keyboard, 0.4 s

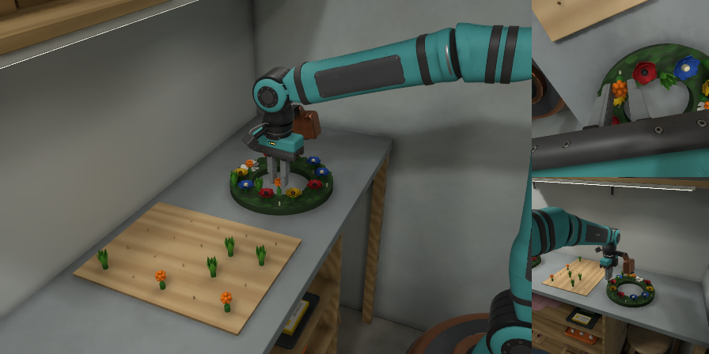R 8 596 1004, 0 100 0, -84 0 54, 21. Camera 692, -2 51 86, 100 4 0

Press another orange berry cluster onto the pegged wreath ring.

> f21 e1 x20
